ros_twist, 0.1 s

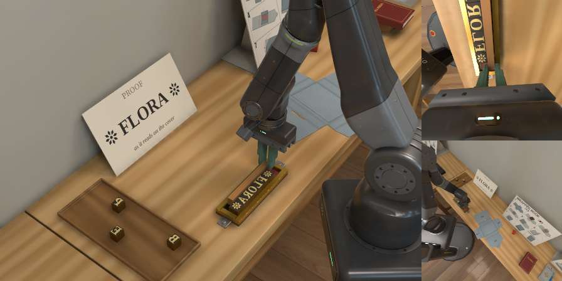R 283 -196 861, 0 0 -100, 79 -62 0, 13. Camera 412 769 1830, 0 -73 -68, -100 1 -1

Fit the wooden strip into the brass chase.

twist: {linear: {x: 0.000, y: 0.001, z: -0.024}, angular: {x: 0.00, y: 0.00, z: 0.00}}
gripper: {position: 0.006}
